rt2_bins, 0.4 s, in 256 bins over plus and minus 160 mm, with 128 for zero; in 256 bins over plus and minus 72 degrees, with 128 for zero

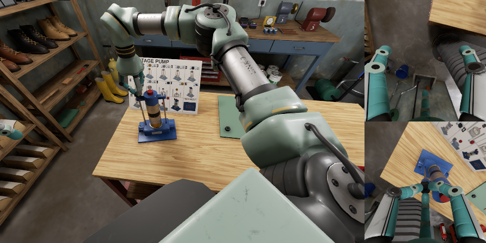R 606 -176 271, 0 0 -100, -52 -85 0, 15, tips 0 -14 144, 15 7 145, -14 8 145. L 438 216 395, 0 0 -100, 0 -100 0, 142, tips 0 82 147, 71 -41 147, -71 -41 147. Base. Head -35 48. Camera 91 -44 640, 55 -38 -74, -57 -82 0

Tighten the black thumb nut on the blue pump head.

0 128 129 128 128 129 43 255 128 130 127 125 126 126 131 126 126 128 128 128 128 128 128 0 128 128 128 128 128 128 128 128 128 128 128 128 128 128
